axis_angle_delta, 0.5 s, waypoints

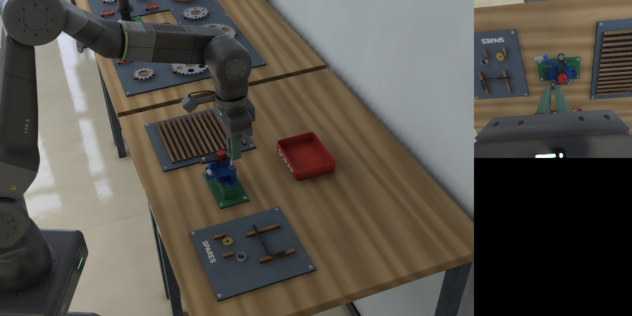R 531 180 108, 0 0 -100, -43 90 0, 9. Base. Camera 662 -853 941, -9 77 -63, 100 8 -5

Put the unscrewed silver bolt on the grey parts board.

position: 0.2 0.8 0.8; rotation: -0.42 0.85 -0.33 0.1; gripper: 0.0
base: 0.0 0.0 0.0
